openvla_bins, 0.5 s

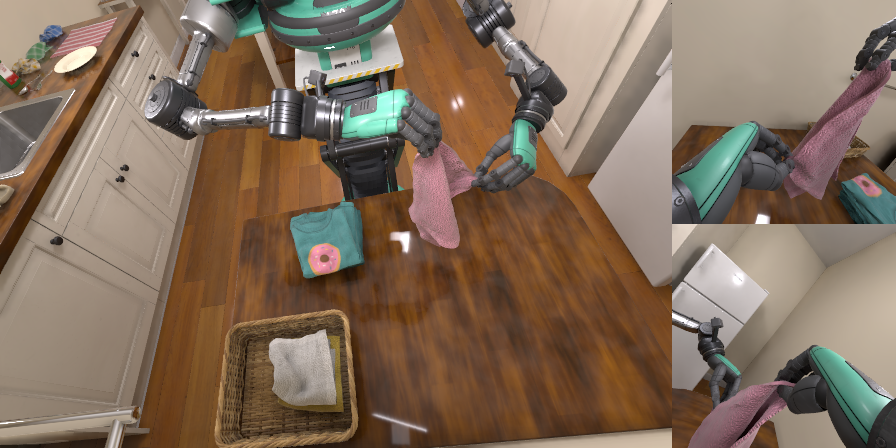R 143 -135 521, 79 41 46, 60 -37 -71, 0, tips 15 49 121, 23 57 126, 3 56 126, -13 48 122, -28 51 109. L 286 -89 661, -65 58 49, -10 -70 71, 0, tips 21 -47 122, 23 -57 126, 4 -49 122, -12 -50 122, -27 -52 109. Base. Camera 1556, -20 -54 -82

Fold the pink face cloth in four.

131 131 131 165 121 155 0 128 128 128 128 128 128 128 128 128 128 128 128 128 128 128 149 121 113 128 157 114 0 128 128 128 128 128 128 128 128 128 128 128 128 128 128 128 128 128 128
